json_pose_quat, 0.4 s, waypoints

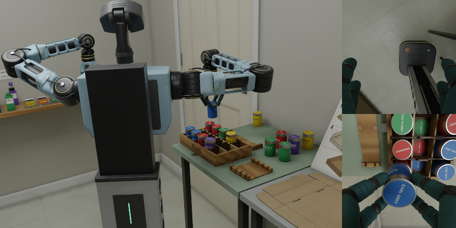R 383 -330 185, 0 -1 -100, -50 86 -1, 27, tips 19 -21 130, 19 22 130, -19 23 130, -19 -22 130. L 346 222 293, 0 0 -100, 0 -100 0, 112, tips 19 66 131, 19 -66 131, -19 -66 131, -19 66 131. Base. Camera -1152 -230 649, 95 6 -31, 4 -100 -7
{"right": {"position": [0.383, -0.330, 0.185], "rotation": [0.001, 0.261, -0.965, 0.003], "gripper": 0.027, "thumb": [0.019, -0.021, 0.130], "index": [0.019, 0.022, 0.130], "middle": [-0.019, 0.023, 0.130], "ring": [-0.019, -0.022, 0.130]}, "left": {"position": [0.346, 0.222, 0.293], "rotation": [0.001, -1.000, 0.000, 0.001], "gripper": 0.112, "thumb": [0.019, 0.066, 0.131], "index": [0.019, -0.066, 0.131], "middle": [-0.019, -0.066, 0.131], "ring": [-0.019, 0.066, 0.131]}, "base": [0.000, 0.000, 0.000]}

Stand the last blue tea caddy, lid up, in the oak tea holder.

{"right": {"position": [0.363, -0.270, 0.144], "rotation": [0.000, 0.258, -0.966, -0.003], "gripper": 0.012, "thumb": [0.019, -0.013, 0.128], "index": [0.019, 0.011, 0.126], "middle": [-0.019, 0.011, 0.127], "ring": [-0.019, -0.010, 0.126]}, "left": {"position": [0.346, 0.223, 0.293], "rotation": [0.000, -1.000, 0.000, 0.001]}}
